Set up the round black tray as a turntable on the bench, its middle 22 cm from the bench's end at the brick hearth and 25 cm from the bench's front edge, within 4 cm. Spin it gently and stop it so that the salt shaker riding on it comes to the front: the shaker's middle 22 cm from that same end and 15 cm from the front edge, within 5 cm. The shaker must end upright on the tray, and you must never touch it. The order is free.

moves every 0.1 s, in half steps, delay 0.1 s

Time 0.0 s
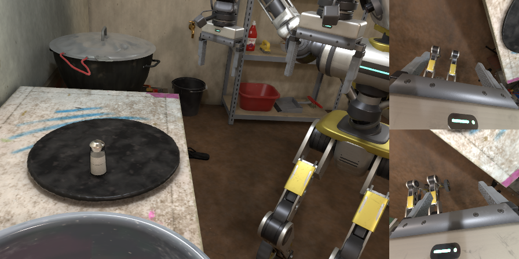C528 R525577490500600500422500563110e553514556 L568555414500600500423500563110e636512394

hold
R498500500
R494500500498502500500
R484498498496502502500e494514508
R472498497492504502500e486524512
R462498497488506502500e482532514
R454500497486508502500e478542513
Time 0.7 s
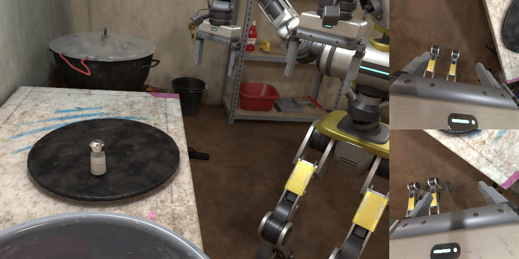C528 R522577489499600497424501564110e552517557 L568555414500600500423500563110e636512394

R444502497486510502500e474550513
R436506498486512502500e470558511
R430512496484512502500e466566507
R426520494484514500500e462572501
R424528492486514500500e458576493
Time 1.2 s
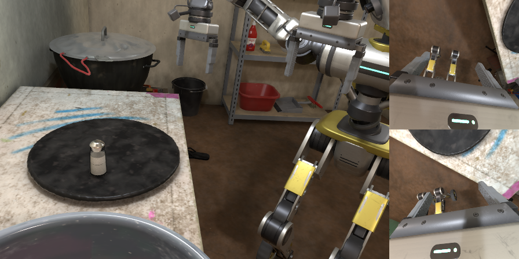C528 R506578489497598483430510571110e544532560 L568555414500600500423500563110e636513394

R426536488486514498500e458578485
R428546482488514496500e457578473
R431554472492512494500e455580459
R437560462496512494500e453580447
R445564455500510494500e456572437
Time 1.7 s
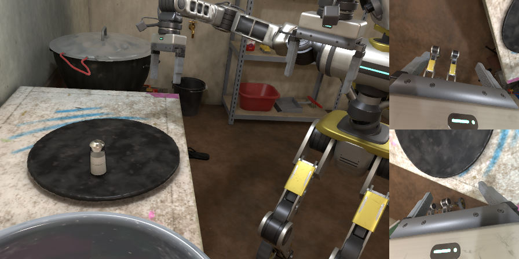C528 R485589484498596471441522577110e531553554 L568555414500600500423500563110e636512394

R455564445502506492500e462558429
R464560435504504494500
R472556427508502494500
R482552426512500496500
R490542424512498498500
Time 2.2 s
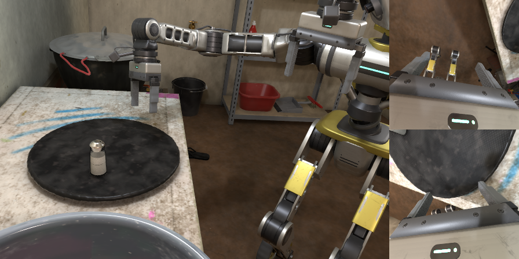C528 R473606468504596474447524581110e521570532 L568555414500600500423500563110e636512394

R496532424514498500500e486510412
R500524428516496502500
R504516434514496502500
R505510440514496504500
R507504446514496506500
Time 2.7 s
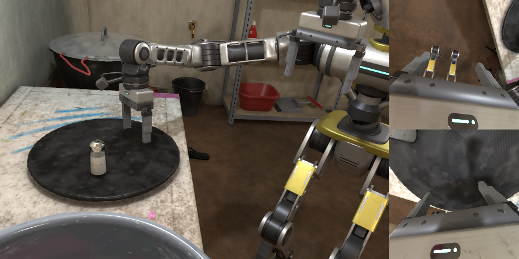C528 R472615448505599487445513582110e517574508 L568555414500600500423500563110e636512394

R507498454512496506500
R505496464510496504500
R505496472508498504500
R504496480506498504500
R502498490
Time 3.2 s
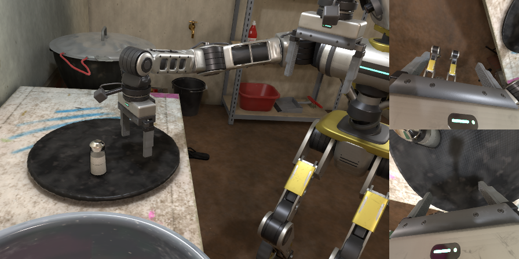C528 R474614436501600499442502581110e518571493 L568555414500600500423500563110e636512394

hold
hold
R504526492
R506552486
R504552488
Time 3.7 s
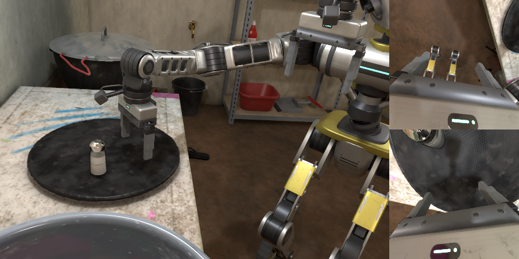C528 R475616435500600500441500581110e519572491 L568555414500600500423500563110e636512394

R502534496
R500522500
R500518502
R500520508
R498520516
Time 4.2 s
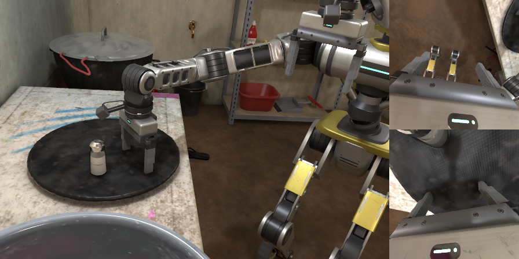C528 R475623433499600499441500581110e520575489 L568554414500600500423500563110e636512394

R493520532
R489520548
R489520562
R486520574
R482520582
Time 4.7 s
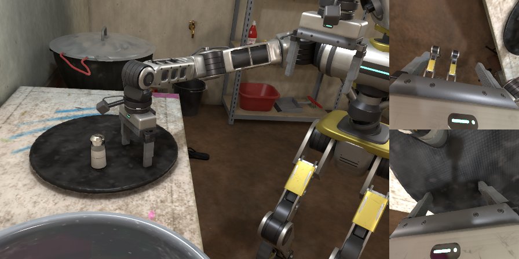C528 R473623441499600499441500581110e519576498 L568555414500600500423500563110e636512394

R482520584
R482520584
R484520582
R484520582
R484520584
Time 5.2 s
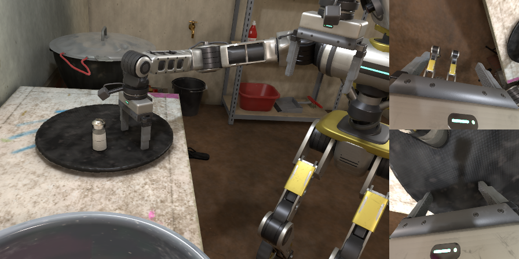C528 R469623462499600499441500581110e518576515 L568555414500600500423500563110e636512394

R482520584
R482520584
R484520582
R484520580e509484544
R486520570
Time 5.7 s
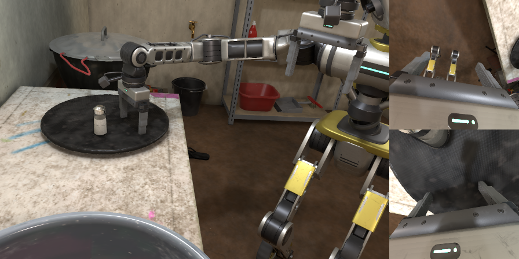C528 R465623482499600499441500580110e520573529 L568555413500600500423500563110e636512394

R489520558
R493520540
R495520528
hold
hold
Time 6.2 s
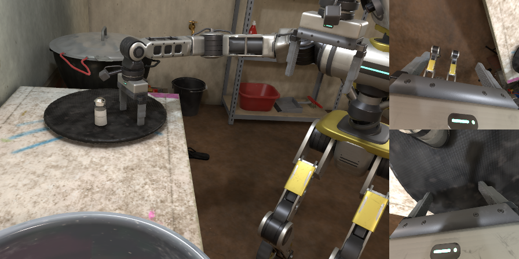C528 R462623494499600499441500581110e522570535 L568555413500600500423500563110e636512394

hold
R502522508502496498500
R504522508502490498500
R506522514502482498500
R508522518502474498500
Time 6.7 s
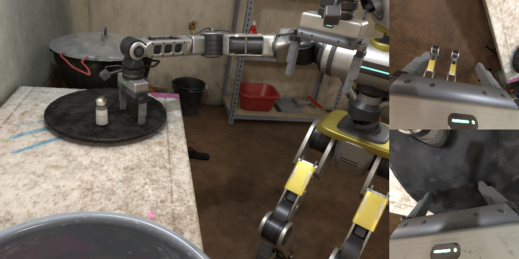C528 R462623495499600499437500578110e522570536 L568554414500600500423500563110e636512394

R507522526502466498500
R507522530502462498500
R505522532502460498500
R503522534502458498500
R501522534502456500500
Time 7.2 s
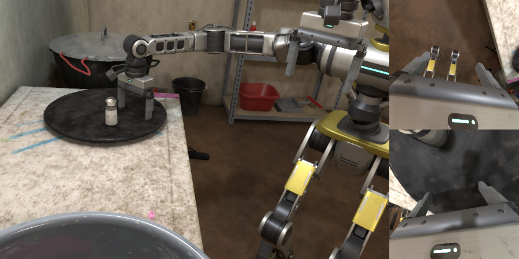C528 R463623502500600499417500555110e524568541 L568555413500600500423500563110e636512394

R499522534502458500500
R497522532502458498500
R495522532504458500500
R493522532502458500500
R489522530502458500500
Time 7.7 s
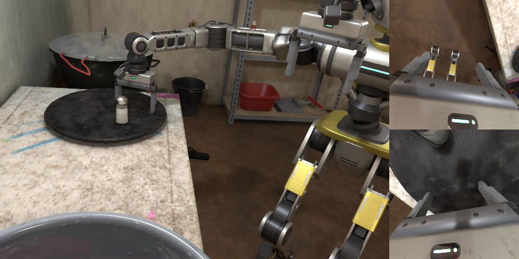C528 R463623510500600499402500521109e526565545 L568555414500600500423500563110e636512394

R487522528502460500500
R485522526502460500500
R485522528502460500500
R483522528502460500500
R479522526500458500500
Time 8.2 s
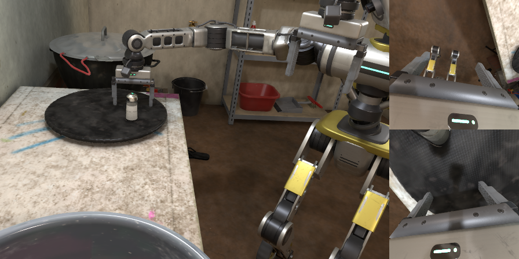C528 R459623517500600500401500485109e526565545 L568555413500600500423500563110e636512394

R477522523500458500500
R478522519502458500500
R476522519502458502500
R476522517500456500500
R474522517500456500500
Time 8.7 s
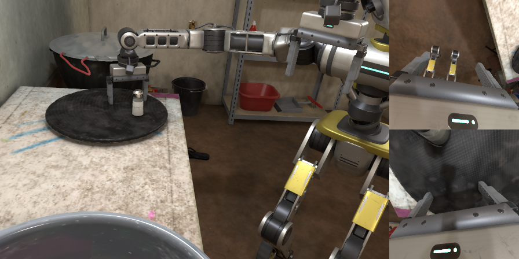C528 R454623523500600500412500452110e524567540 L568555413500600500423500563110e636512394

R474522513500462502500
R476522509502468502500
R480522506500474500500
R488520504500482500500
hold
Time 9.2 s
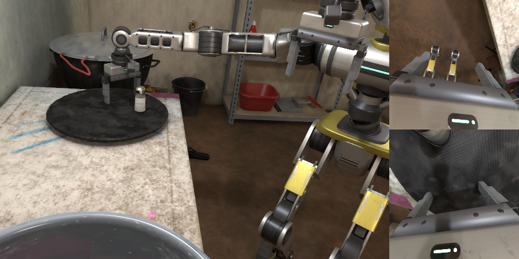C528 R449623526500600500428500431110e520568531 L568555413500600500423500563110e636512394

R496520502500492500500
hold
hold
R496508500
R496488500
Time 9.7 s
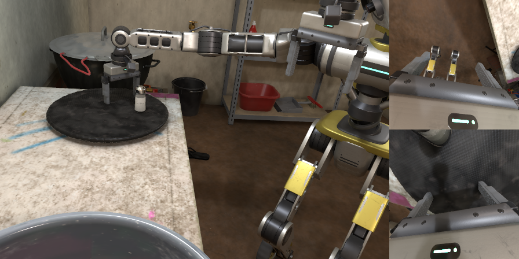C528 R448623526500600500429500430109e520568530 L568555413500600500423500563110e636512394

R498452500
R502414500
R504402500
R506404500
R512406498
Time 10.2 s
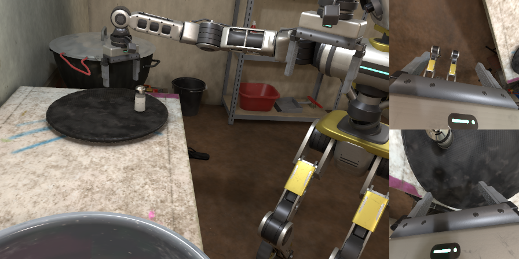C528 R448605526500600500431500428110e519563531 L568555414500600500423500563110e636512394

R518406498
R530412497
R540420495e513478536 Le498500500
R536446495500500500500e517478538
R528472497e515486532
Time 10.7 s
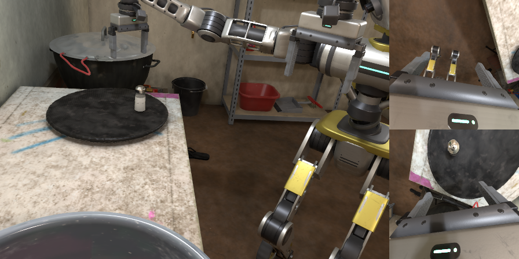C528 R456581525499600500431500428110e521555535 L568555414500600500423500563110e636512394

R522486497e513486526
R522486497e513486524
R524486497e511486522
R524486499e513486522
R522486499e514486520
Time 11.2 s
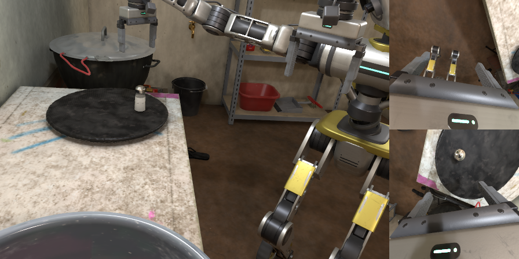C528 R462576524500600500431500428110e525552543 L568555413500600500423500563110e636513394

R522488497e510488516
R522492497e510492516
R518496498e512494516
R508498500
hold
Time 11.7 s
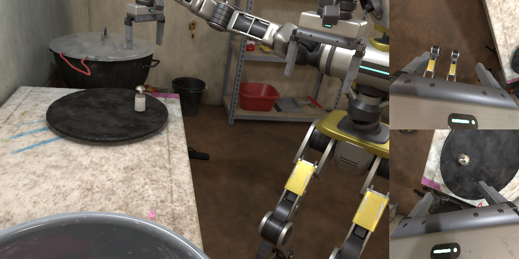C528 R468574523499600500431500428110e528549549 L568555414500600500423500563110e636512394

hold
hold
hold
hold
hold
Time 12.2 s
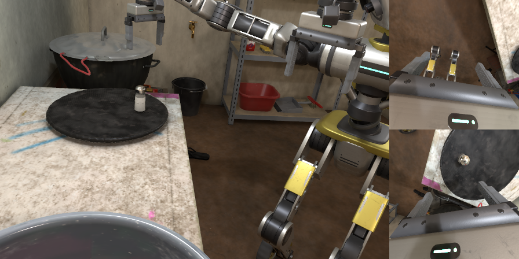C528 R468574523500600500431500428110e528549549 L568555414500600500423500563110e636512394

hold
hold
hold
hold
hold
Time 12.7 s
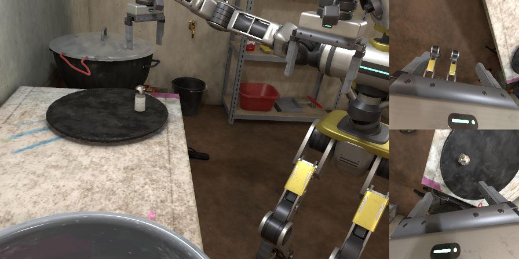C528 R468574523500600500431500428110e528549549 L568555414500600500423500563110e636512394

done
